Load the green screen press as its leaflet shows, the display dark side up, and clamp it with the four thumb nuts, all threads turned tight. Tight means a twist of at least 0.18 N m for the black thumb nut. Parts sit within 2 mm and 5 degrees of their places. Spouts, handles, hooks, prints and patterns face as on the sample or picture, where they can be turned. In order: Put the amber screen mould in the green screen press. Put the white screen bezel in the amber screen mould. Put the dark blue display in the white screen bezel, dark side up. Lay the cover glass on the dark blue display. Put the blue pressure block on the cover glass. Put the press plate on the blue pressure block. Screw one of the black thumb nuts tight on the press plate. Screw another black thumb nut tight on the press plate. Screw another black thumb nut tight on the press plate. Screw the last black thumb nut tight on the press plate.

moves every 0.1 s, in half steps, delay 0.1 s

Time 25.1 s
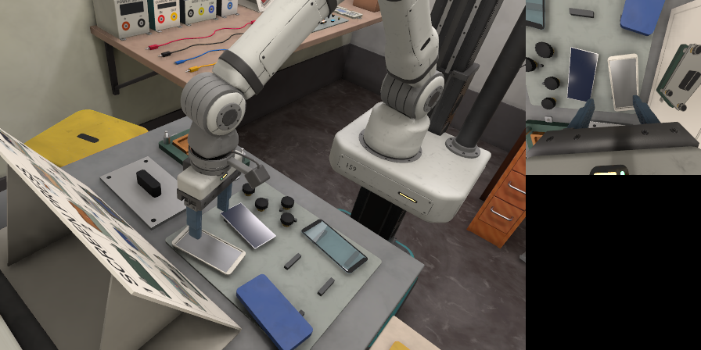C540 R488624363500600500450500414069e547515415

R501508470498496500500
R501504484
R501502492
hold
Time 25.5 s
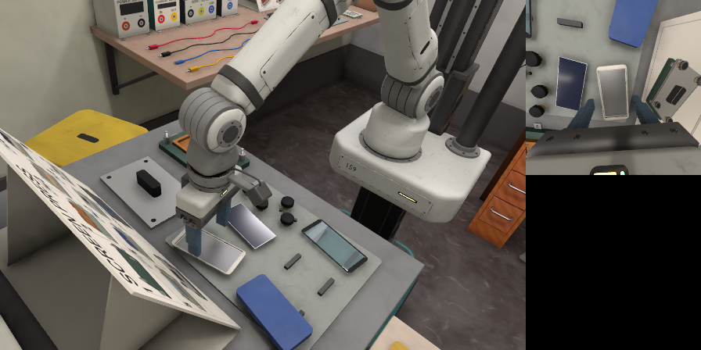C540 R488626357500600500452500413069e546518411

hold
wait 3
R500502500
R500508500
R500512500
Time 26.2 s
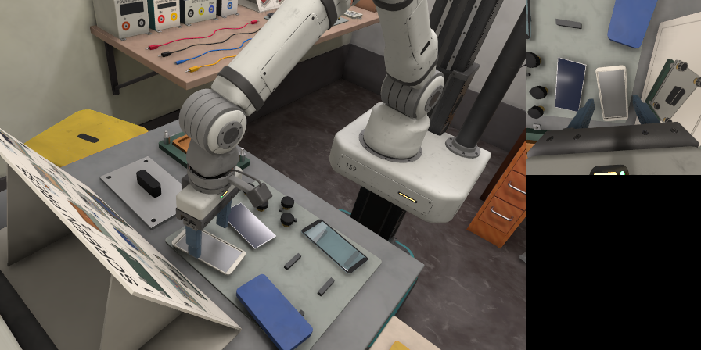C540 R488627357500600499451499413069e546518410

R500514500
R500516502
R500518502
R500516500
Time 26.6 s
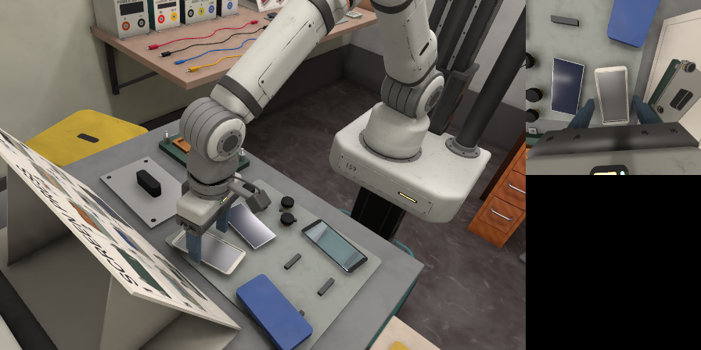C540 R488630357500600500451499413069e545519410

R500512500
R500508500
R500506500
hold
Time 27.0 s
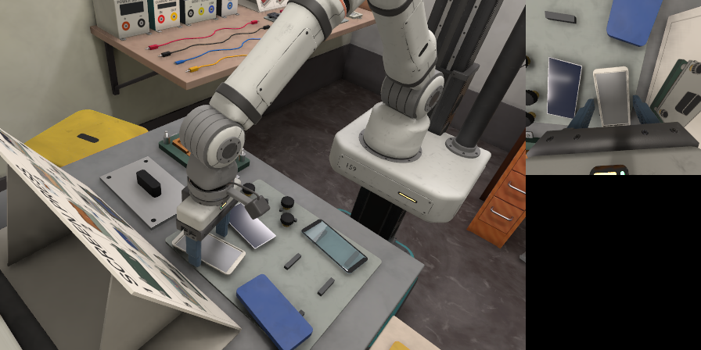C540 R488633357500600500451499413069e544520409

hold
R500498500500500500484
hold
hold
hold
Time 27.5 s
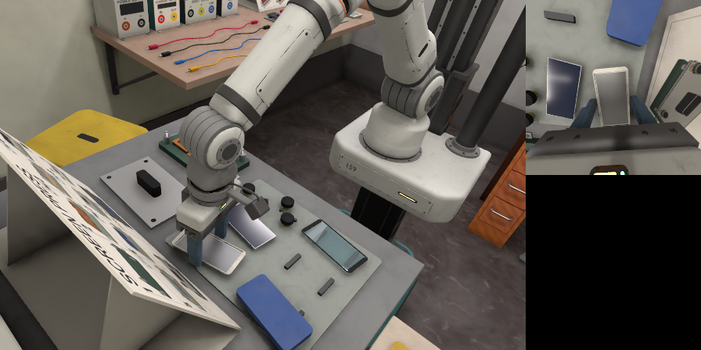C540 R488633357500600500451499413059e544521409

hold
hold
R500494500
R500486502
R499480510
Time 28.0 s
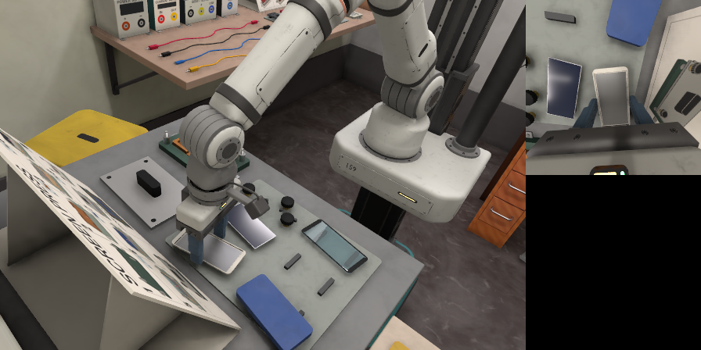C540 R488632357500600500451500413057e544521409

R498478520500502500500
R495478537
R493478553502504500500
R490478569502506500500
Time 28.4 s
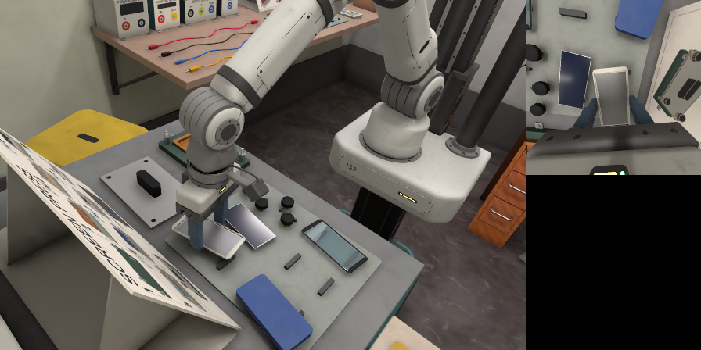C540 R487627363500600500450499413057e546517412

R489478581500508500500
R488480591500510498500
R486482598500510500500
R486484598500508500500
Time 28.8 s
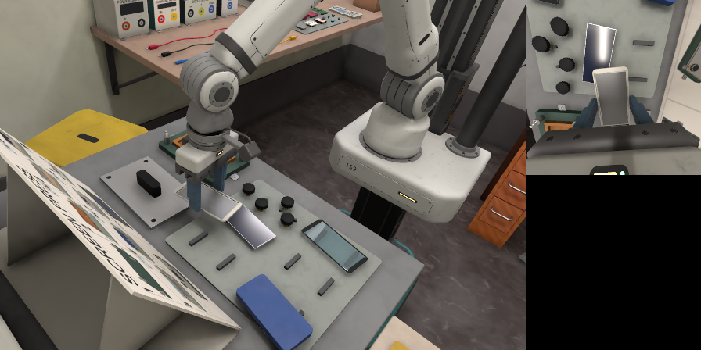C540 R484623381500600499445500417057e547512422

R486486598502508500500
R487490600502508500500
R486492598502510500500
R486494596500510500500
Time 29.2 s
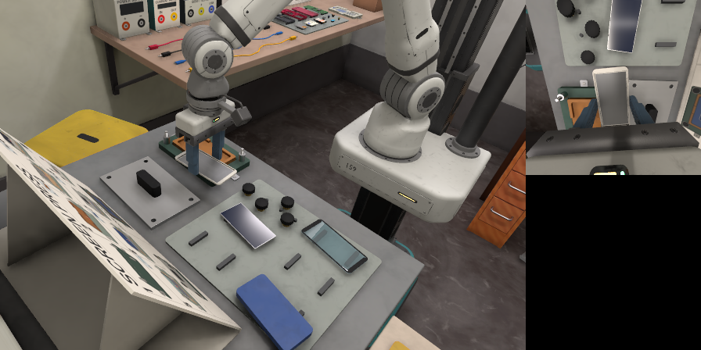C540 R481620403500600500440500420057e549507433

R488498589500508500500
R489502577502506500500
R491502561502506500500
R494504545
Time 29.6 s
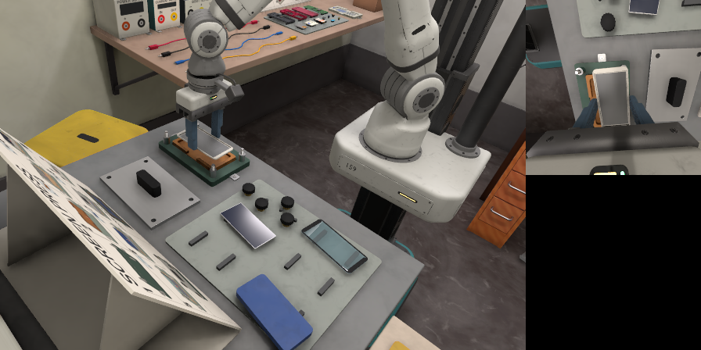C540 R478620421500600500435500424057e549505441

R495506533500502500500
R498510520500502500500
R499512510
R500508504
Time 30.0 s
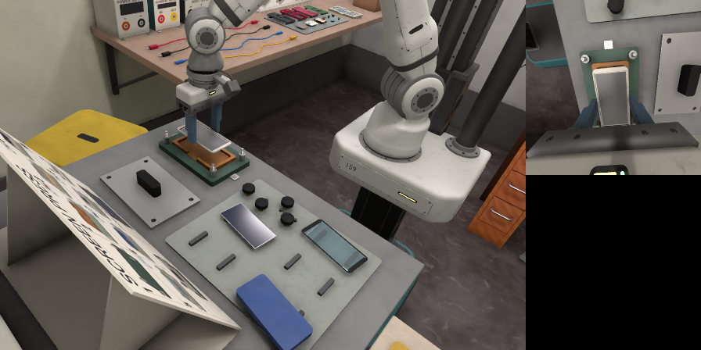C540 R477622427500600500433500425057e548505444

R500504500
hold
hold
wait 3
R500504500
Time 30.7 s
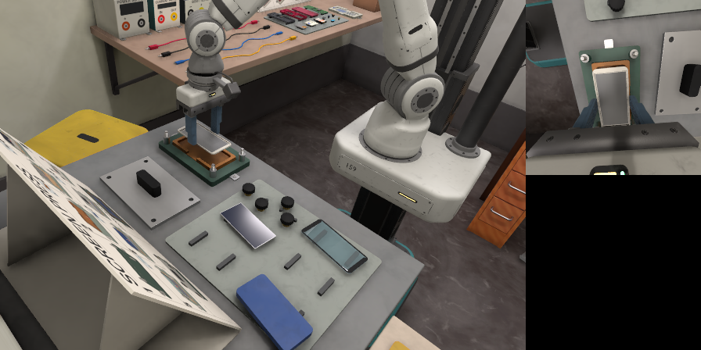C540 R477623427500600500433500425057e547506444

R498510500
R498516500
R500518502
R502520502
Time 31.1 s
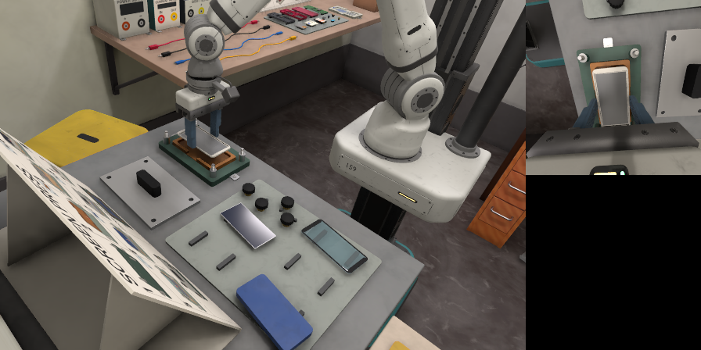C540 R477626427500600500433500425057e546507444

R500522500
R500520498
R500516500
R500512500
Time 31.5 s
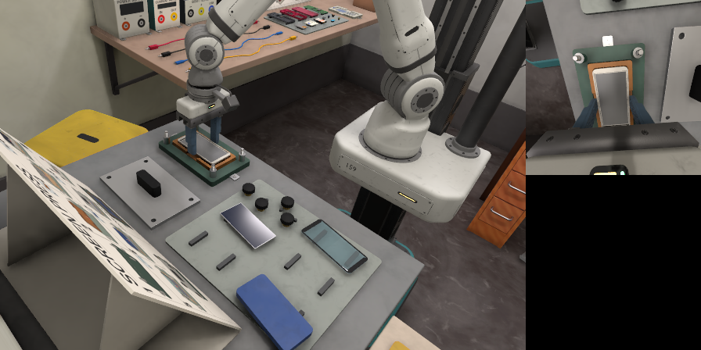C540 R477630427500600500433500425057e544508443

R500510500
R500506500
R500504500
hold
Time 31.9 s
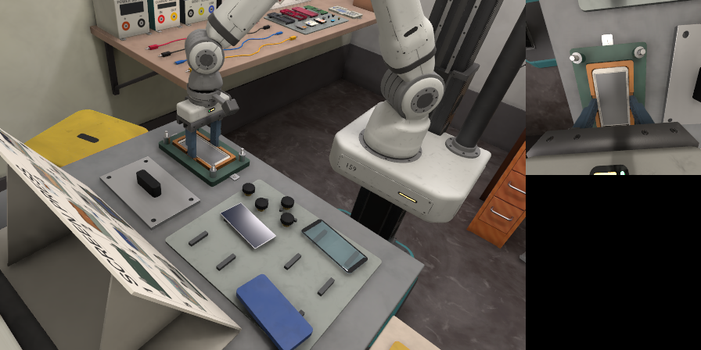C540 R477632427500600500433500425057e542509443

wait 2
R500500500500502500510
R500498500
R500496500
R500496500
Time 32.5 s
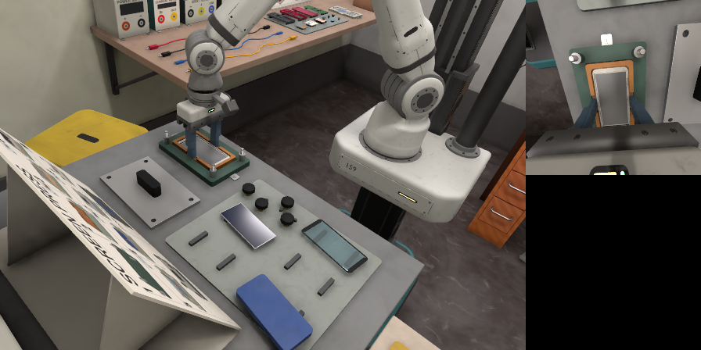C540 R477632427500600500433500426060e542509443

R500494500
R500490500
R500486500
R502484500
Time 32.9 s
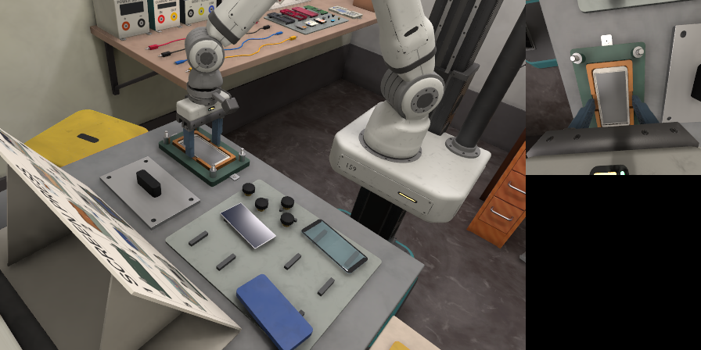C540 R477631427500600500433500426067e543509443

R505484492
R509484483500500500497
R515486467500502500500
R524488452
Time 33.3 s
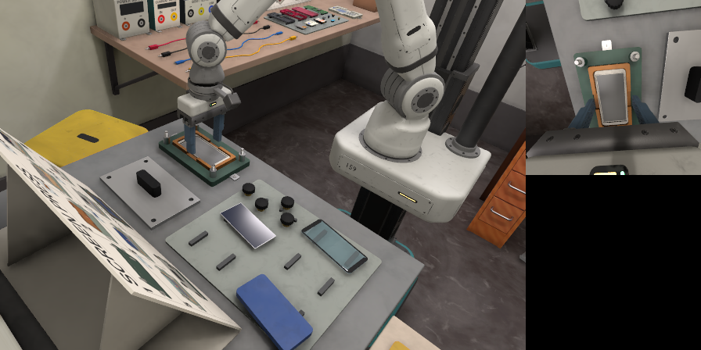C540 R478627425500600500433500426067e546507443

R533488437500504500500
R538490424500506500500
R541494416500506500500
R543498412500506500500
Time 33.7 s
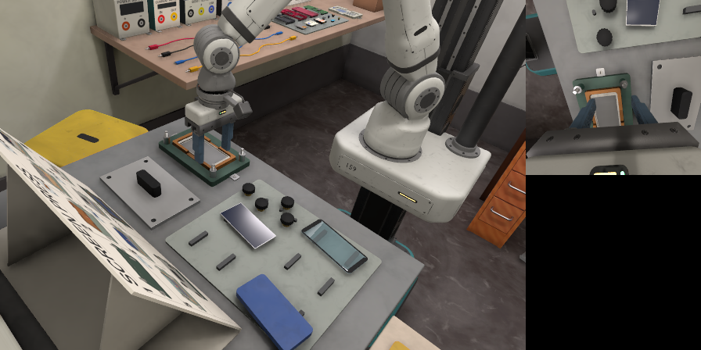C540 R485625412500600500430500428064e550505438

R544500410498506498500
R544500410498506498500
R541502414500506500500
R539504418500504500500
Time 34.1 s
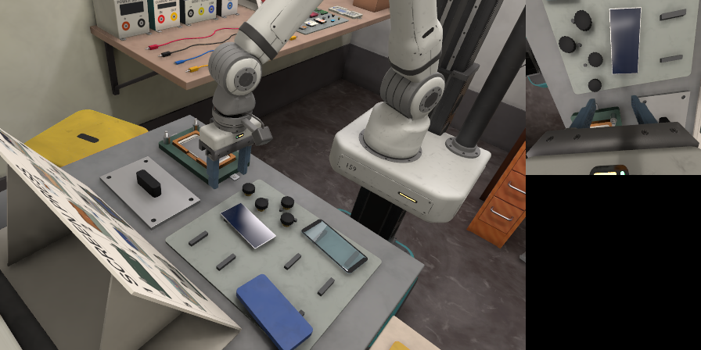C540 R494625393500600500427500432064e554505430

R534506429498504500500
R529506441498504500500
R520506458
R514504471500502500500
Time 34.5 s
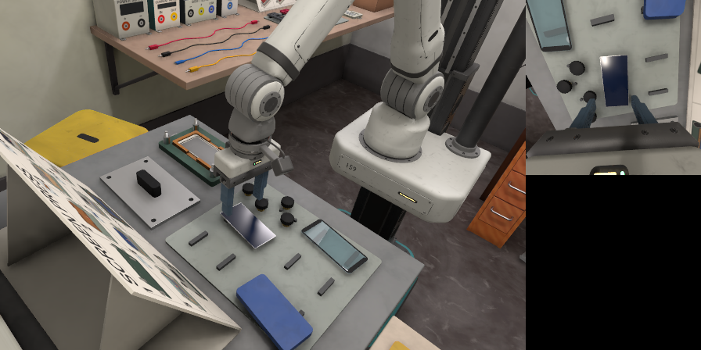C540 R502626377500600500425500434064e557507423

R509502483
R505500492
R502500498
hold
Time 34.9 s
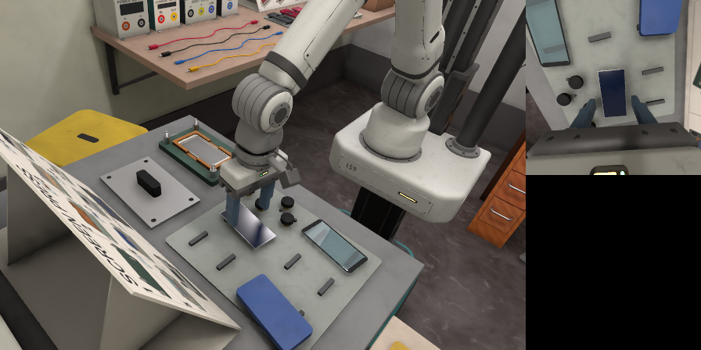C540 R505626373500600500424500435064e557507420

hold
R500500500
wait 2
R500504500
R500508500
R500512500
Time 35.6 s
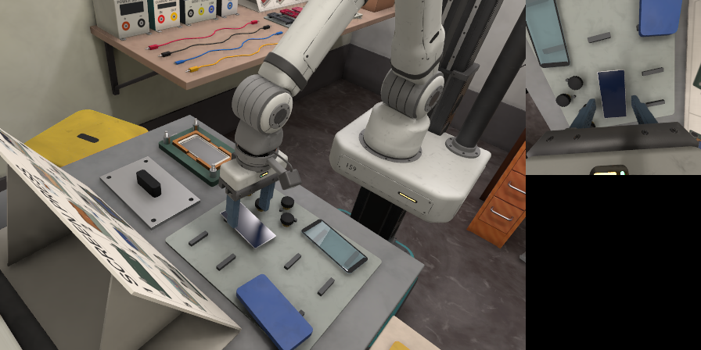C540 R504627373500600500424500435064e557508420

R500514502
R500516502
R500516500
R500514498
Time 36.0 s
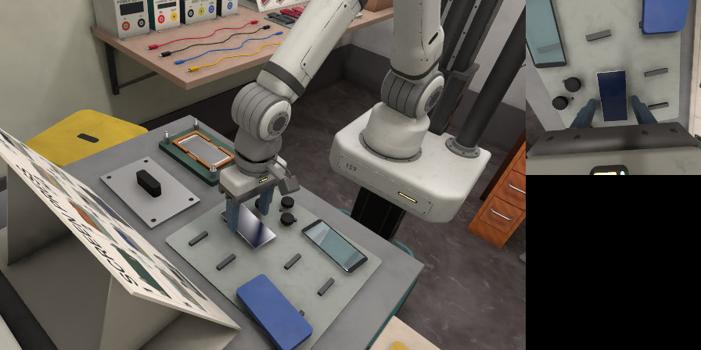C540 R505630373500600500424500435064e555509419

R500512500
R500510500
R500506500
R500502500
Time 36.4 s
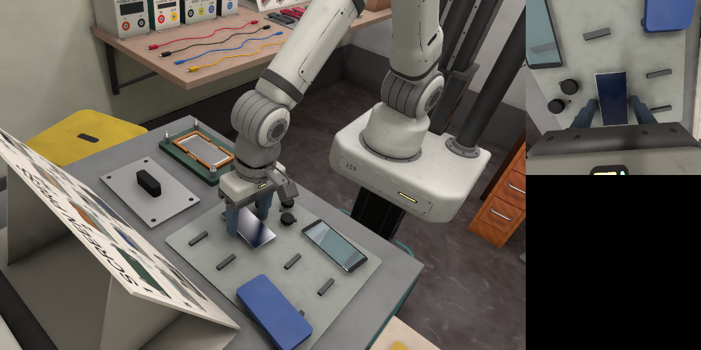C540 R504633373500600500424500435064e554510418

hold
R500500500500500500484
hold
hold
hold
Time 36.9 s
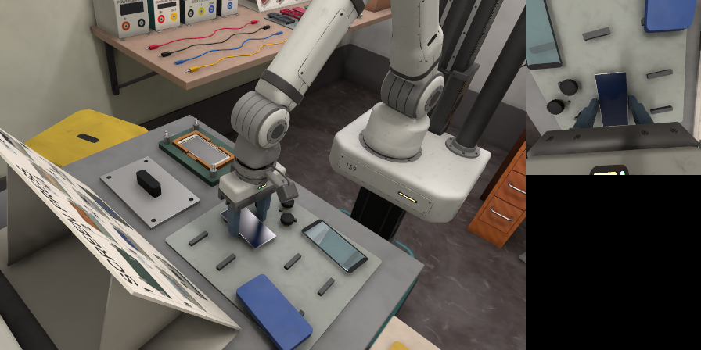C540 R504633373500600500424500435052e554510418

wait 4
R500494500
R500488500
R500482500
R500480502
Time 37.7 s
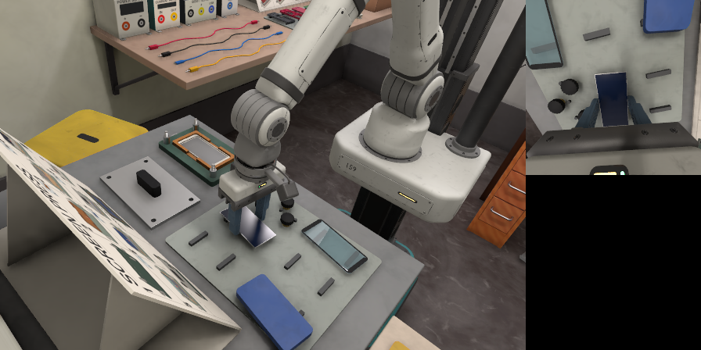C540 R504632373500600500424500435051e555509418

R497476510
R492472519
R483472534500498500500
R476474548500496500500
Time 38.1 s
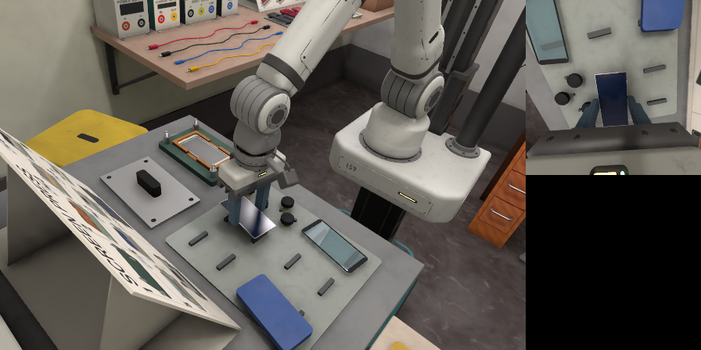C540 R504627375500600500424500435051e556507421

R469476563500496500500
R464480575500494500500
R459484584500494500500
R458488590500494500500
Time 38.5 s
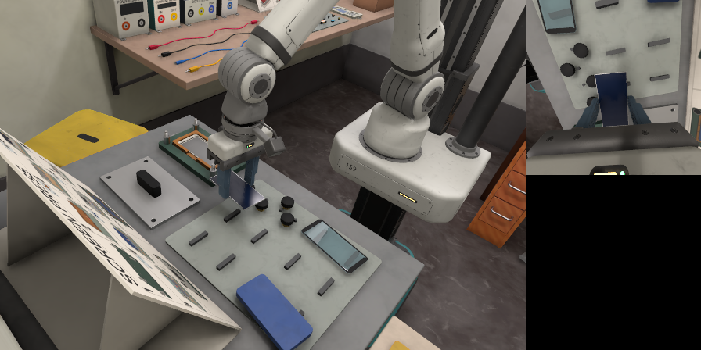C540 R497622388500600500427500432051e557505429

R458492590502494500500
R456494590502494500500
R455498586502494500500
R459504582500494500500
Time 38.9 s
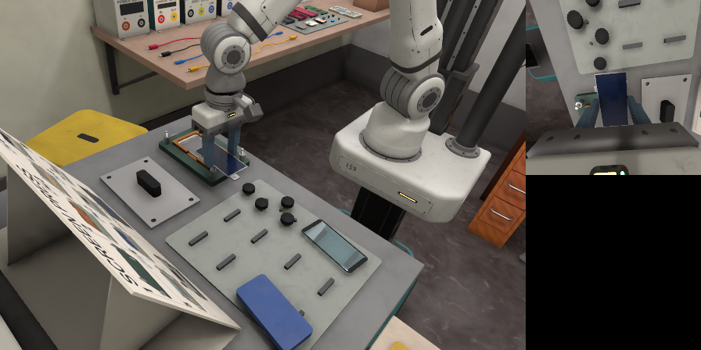C540 R487620407500600500430500429051e554504437

R466508571
R473508559502496500500
R480510542
R486514529500498502500
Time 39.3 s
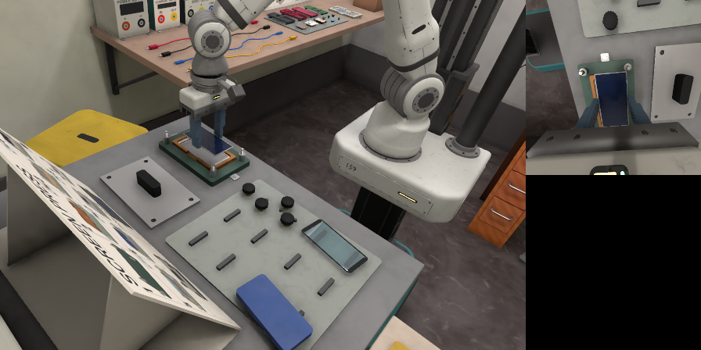C540 R479621423501600500432500426051e549505443

R492512519
R495506508
hold
hold
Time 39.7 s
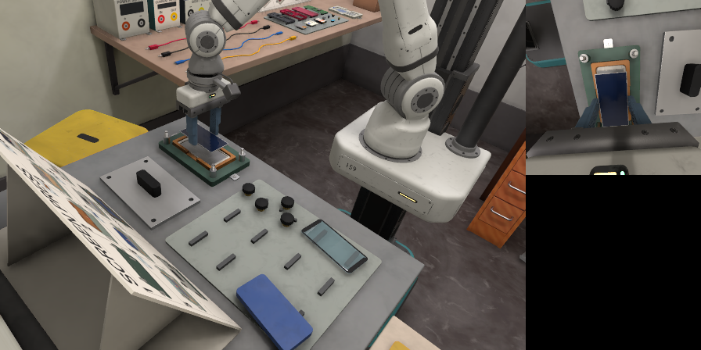C540 R477623427500600500433500426051e547506444

hold
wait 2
R502506502
R502512502
R500518500
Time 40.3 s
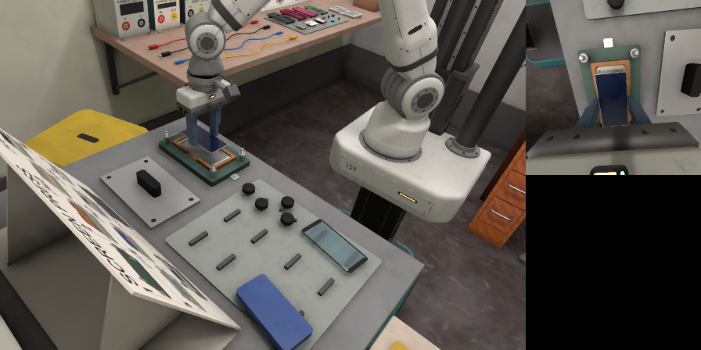C540 R477624427500600500433500426051e547506444

R498520500
R500520500
R500518500
R500514500
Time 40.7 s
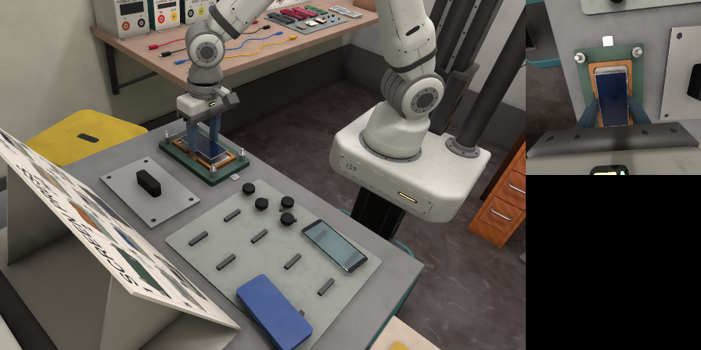C540 R477629427500600500433500426051e545508443

R500510500
R500506500
R500504500
hold
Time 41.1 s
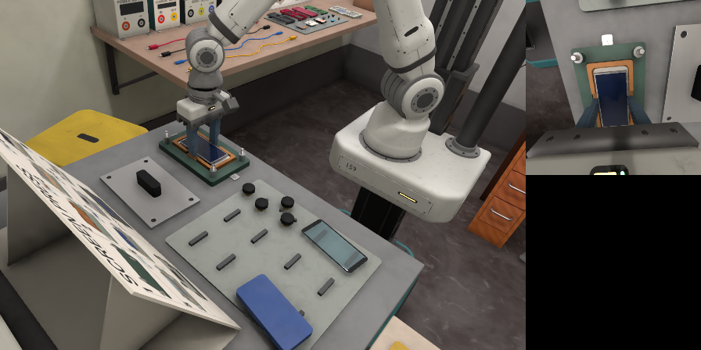C540 R477631427500600500433500426051e543509443

hold
hold
R500500500500498500510
hold
hold
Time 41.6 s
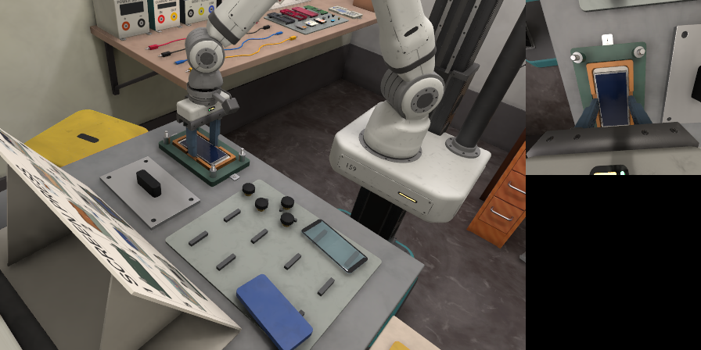C540 R477631427500600500434500425057e543509443

hold
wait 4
R502494500
R502488500
R500482500
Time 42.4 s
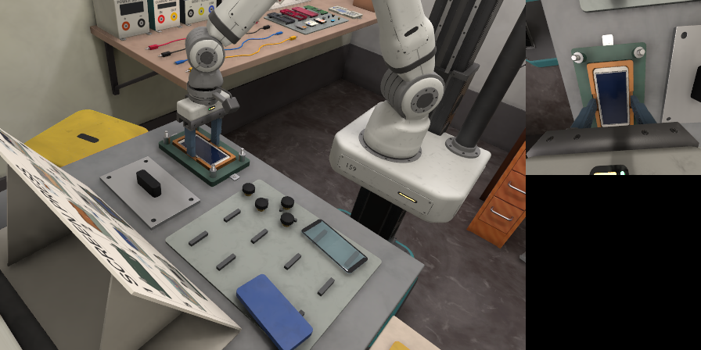C540 R477630427500600500434500425061e543508443

R500478500
R505474494
R515470487500502500500
R528470475
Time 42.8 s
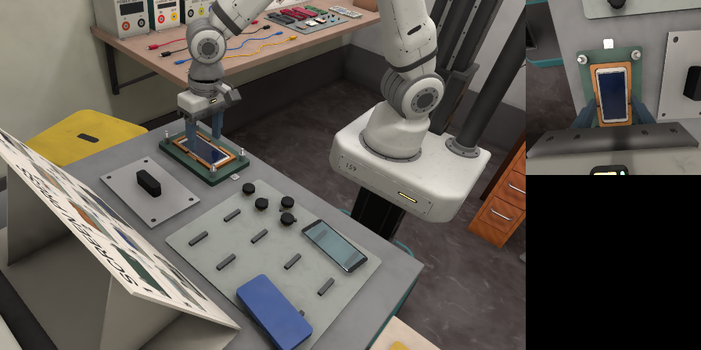C540 R478625426500600500434500425061e546507444

R539474464500502500508
R550480451500504498500
R559486443500504498500
R567490438500504500500
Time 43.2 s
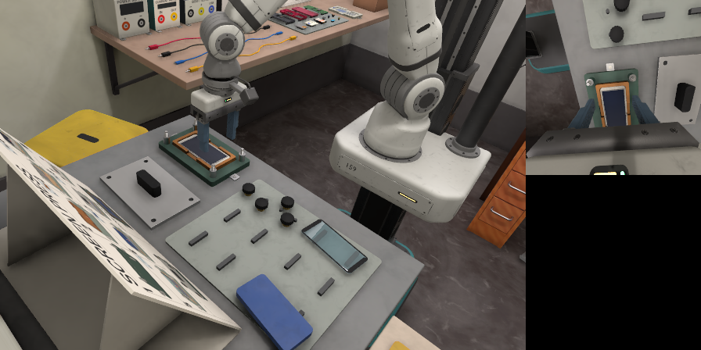C540 R487620418500600500432500427070e554503442

R571494434500504500500
R573500433500504500500
R570504432500504500500
R570504432498504498500
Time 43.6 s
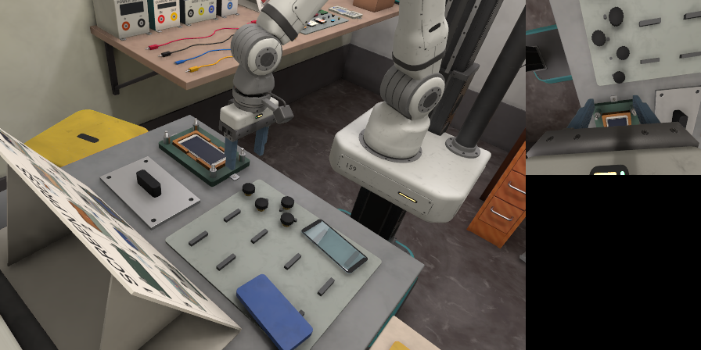C540 R503620404499600500430500429069e563500438

R572506431498504498500
R573510433500504500500
R572512431500504500500
R572512431498504498500
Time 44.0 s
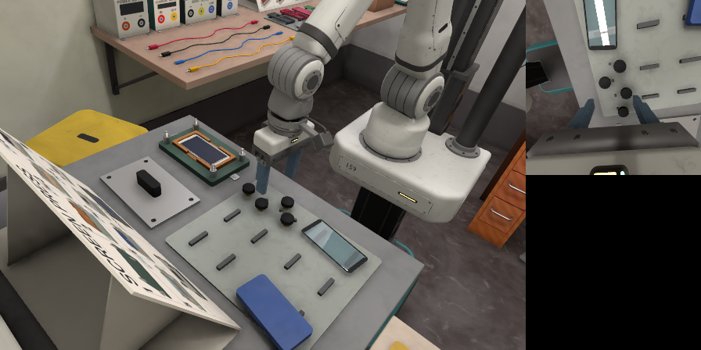C540 R519621389499600501427500431069e569499434

R570512432498504498500
R569514434498504500500
R565514438500504500500
R556512447500504498500
